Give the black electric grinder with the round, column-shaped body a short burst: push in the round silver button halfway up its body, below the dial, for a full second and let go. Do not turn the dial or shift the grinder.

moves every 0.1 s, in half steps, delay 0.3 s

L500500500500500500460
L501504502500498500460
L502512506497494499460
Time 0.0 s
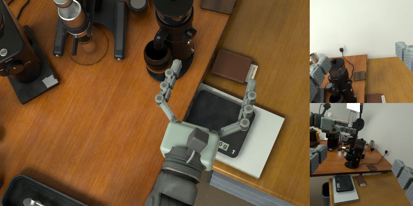C573 R584673258431507572572495569116e676735234 L510686317533507594594495468116e447755249

L503526512496488501500
L505538518493480500500
L504552524490474499460
L506564527490472499460
L508572530488470501460
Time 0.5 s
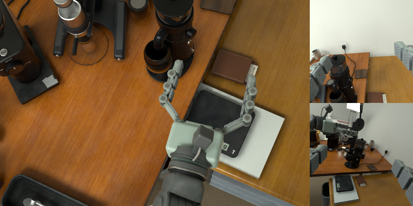C573 R584673258431507572572495569116e676735234 L510690319526509596596494474109e447754249

L509576535487468502460
L508576533488468501460
L508576530490468499460
L507576532490468499460
L506578534490468499461
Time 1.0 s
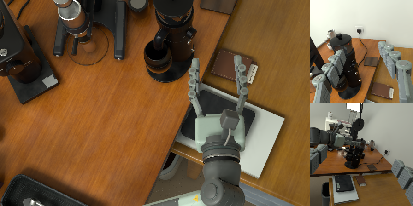C573 R584673258431507573572495569116e676735234 L512708327498519598600493503059e446747249

L506580534491468497500
L506580534491468497500e552400549
L504580535489468498500
L506580537489466498500
L503576537491466497500
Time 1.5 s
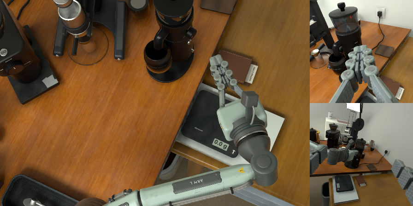C573 R584673258432507573572495569116e676735234 L514730336468527591594494534000e450721256

L500576536491468497500
L496574534491470497500
L496568534491472497500e576480545
L494556531491476497500e573474533
L491542526493480497500e556488525
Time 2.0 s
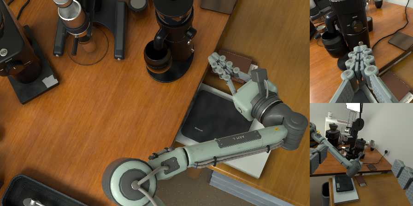C573 R584673258432507573572495569116e676735234 L514751347442535573578497563000e471703273

L487530521496486498500
L488518515497492499500
L493506507497496499500
hold
L500500500
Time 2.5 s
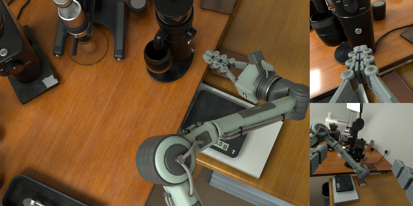C573 R584673258431507573572495569116e676735234 L511764354429540558563500577000e488701283

hold
hold
L493496507
L482492517
L475490524
L473492525
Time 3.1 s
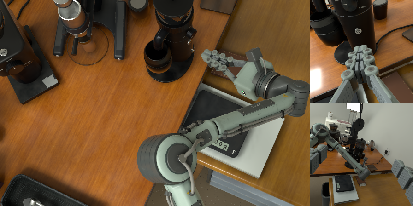C573 R584673258431507572572495569116e676735234 L511764354429541557563500578000e488701283

L477496520
L481498515
L485502510
L486508504
L487510502
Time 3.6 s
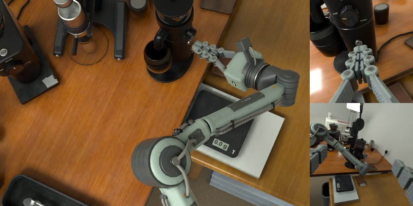C573 R584673258431507572572495569116e676735234 L505762360429541557563500578000e485701281

L485512503
L485512503
hold
hold
hold
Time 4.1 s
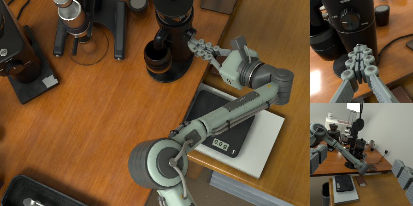C573 R584673258431507572572495569116e676735234 L503763361429541558563500577000e484702281

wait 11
L498504497
L511496491499498498540
L524492479500498500540
L541492468500500500540
L553490457500500500540e522490507
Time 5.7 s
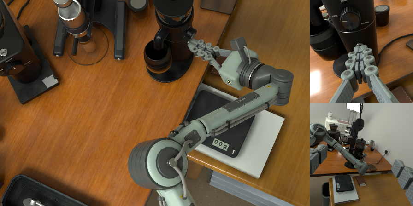C573 R584673258431507572572495569116e676735234 L503763361429541558563500577000e484702281

L560488453500500500540e527488508
L562486449500500500540e534484508
L561484452500500500540e537484509
L552484458498500501540
L541488468498498501540
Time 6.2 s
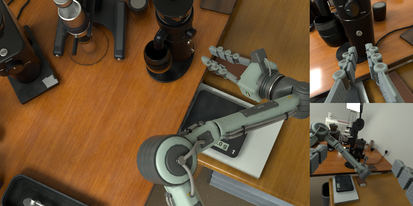C573 R584673258431507572572495569116e676735234 L517760350429541558563500577033e491698283

L528490477499498498540
L517492486499500498534
L508496494500500500500
hold
hold
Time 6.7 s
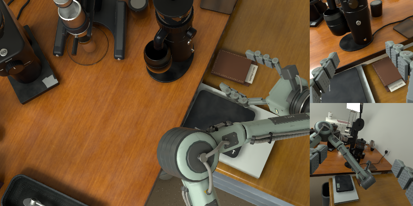C573 R584673258431507572572495569116e676735234 L528757341429541558563500578096e497695284

hold
hold
hold
hold
hold
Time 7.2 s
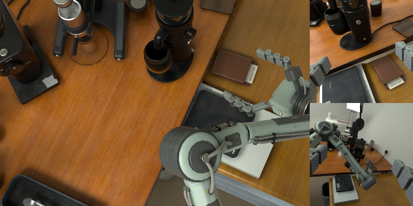C573 R584673258431507572572495569116e676735234 L529756340429541558563500578116e498694284

hold
hold
hold
hold
hold
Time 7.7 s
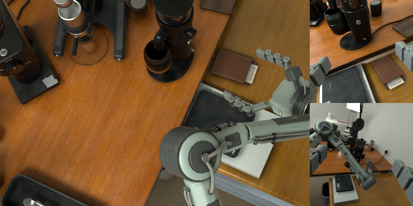C573 R584673258431507572572495569116e676735234 L529756340429541558563500578116e498694284

done
